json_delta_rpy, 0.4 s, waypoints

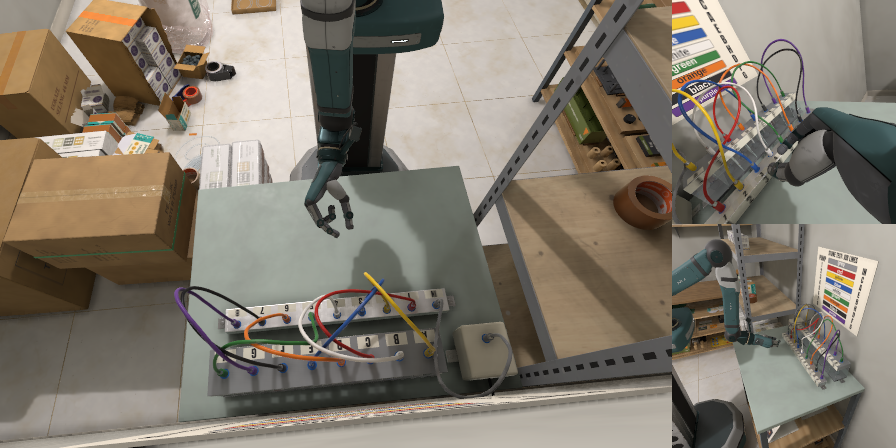R 559 -24 143, 75 50 -44, 52 -85 -8, 7, tips 15 30 124, 15 62 125, 6 43 74. Base. Camera 884 -10 827, -44 -3 -90, -1 100 -3

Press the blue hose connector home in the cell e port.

{"arm": {"position": {"x": -40.8, "y": -4.0, "z": -4.4}, "rotation": {"roll": 0.4, "pitch": 3.6, "yaw": -0.9}, "thumb": {"thumb_x": -0.3, "thumb_y": -0.6, "thumb_z": 0.0}, "index": {"index_x": -0.2, "index_y": 0.2, "index_z": 0.0}, "middle": {"middle_x": -0.1, "middle_y": -0.1, "middle_z": 0.0}}}
